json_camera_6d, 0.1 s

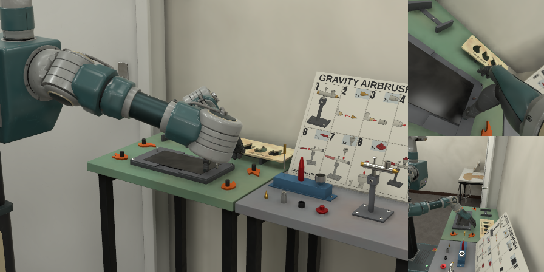R 38 72 1895, 0 95 31, 58 -25 78, 96, tips 15 -9 124, 22 115 120, 4 117 124, -13 115 118, -28 111 98. Base. Camera 683, 0 -95 -31
{"arm": {"position": [0.038, 0.072, 1.895], "rotation": [-0.817, -0.177, 0.548, 0.576, -0.255, 0.777], "gripper": 0.096, "thumb": [0.015, -0.009, 0.124], "index": [0.022, 0.115, 0.120], "middle": [0.004, 0.117, 0.124], "ring": [-0.013, 0.115, 0.118], "little": [-0.028, 0.111, 0.098]}, "base": [0.000, 0.000, 0.000]}

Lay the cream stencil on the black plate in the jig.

{"arm": {"position": [0.037, 0.063, 1.892], "rotation": [-0.817, -0.178, 0.548, 0.576, -0.255, 0.776], "gripper": 0.096, "thumb": [0.015, -0.010, 0.123], "index": [0.022, 0.115, 0.121], "middle": [0.004, 0.116, 0.124], "ring": [-0.013, 0.115, 0.118], "little": [-0.028, 0.111, 0.098]}, "base": [0.000, 0.000, 0.000]}
